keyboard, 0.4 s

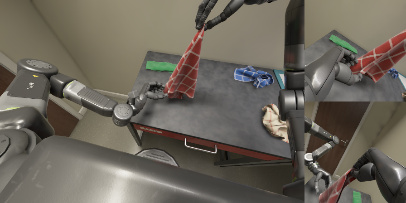R 143 172 362, -55 83 -6, -82 -53 23, 0, tips 14 38 125, 17 50 125, 4 50 127, -13 47 122, -28 49 109. L 52 432 319, 93 31 21, 22 0 -98, 32, tips 15 -23 125, 21 -70 125, 4 -70 126, -13 -70 122, -28 -73 109. Base. Head 14 58. Camera 1410, 0 86 52, 100 0 0

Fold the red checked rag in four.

L> x1
